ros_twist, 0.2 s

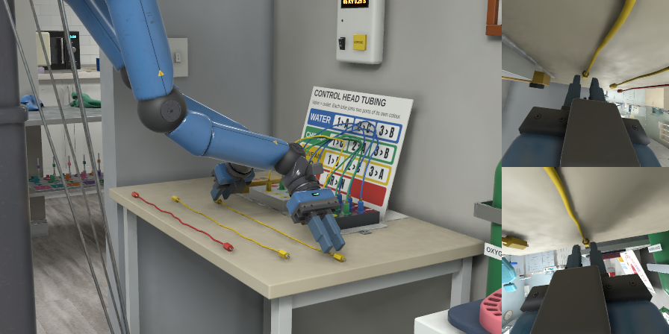R 456 -391 30, 1 -74 -67, 100 1 0, 20. L 457 109 31, 0 75 -67, -100 0 0, 20. Base. Camera -380 -1514 466, 49 85 -20, 87 -50 1

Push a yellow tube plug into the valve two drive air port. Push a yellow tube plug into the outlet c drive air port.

right_twist: {linear: {x: 0.004, y: -0.051, z: -0.042}, angular: {x: -0.02, y: 0.01, z: 0.01}}
right_gripper: {position: 0.020}
left_twist: {linear: {x: 0.003, y: 0.038, z: -0.041}, angular: {x: 0.00, y: 0.00, z: 0.00}}
left_gripper: {position: 0.020}
cmd_vel: {linear: {x: 0.000, y: 0.000}, angular: {z: 0.00}}
